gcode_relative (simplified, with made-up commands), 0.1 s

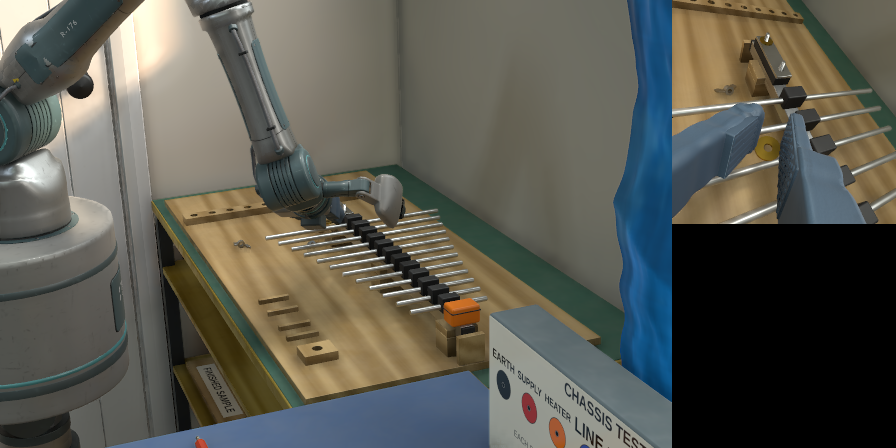R 523 -56 117, 41 76 -50, 90 -43 9, 17. Base. Camera 177 -1748 707, 19 92 -33, 97 -22 -5

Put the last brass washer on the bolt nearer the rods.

G91 G1 X7.2 Y18.7 Z2.6 A0.0 B-0.2 C4.6 S15.9
